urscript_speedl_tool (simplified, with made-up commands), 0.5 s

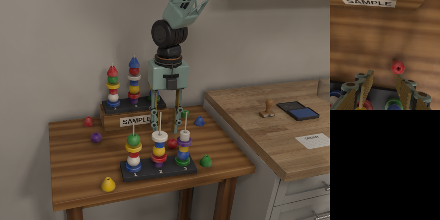R 29 613 1011, 1 100 -1, 97 0 25, 53. Base. Camera 720, 2 47 88, 100 -5 0

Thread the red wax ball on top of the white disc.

speedl(in_tool([0.033, 0.058, 0.069, 0.00, 0.00, 0.00]), a=5)
rq_move(178)
set_base([0.000, 0.000, 0.000])
